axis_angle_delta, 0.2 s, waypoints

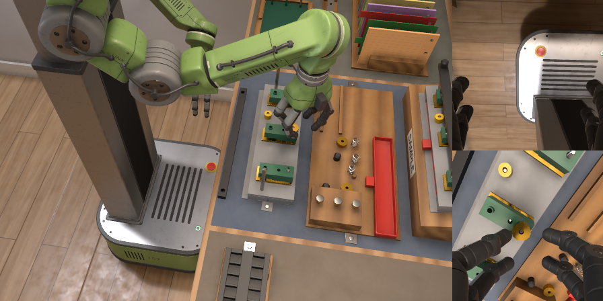R 414 -136 917, -1 0 -100, 83 55 -1, 34, tips 18 -25 147, 18 25 147, -18 24 147, -18 -24 147. L 126 179 602, 0 0 -100, 0 -100 0, 126, tips 18 74 147, 18 -74 147, -18 -74 147, -18 74 147. Base. Camera 357 -750 1692, -10 55 -83, 99 17 -1

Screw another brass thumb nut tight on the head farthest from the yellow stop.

right position: 0.8 0.3 0.0; rotation: 0.00 -0.02 1.00 20.5; gripper: 3.4; thumb: 0.0 0.0 0.0; index: 0.0 0.0 0.0; middle: 0.0 0.0 0.0; ring: 0.0 0.0 0.0
left position: 0.0 0.0 0.0
base: 0.0 0.0 0.0
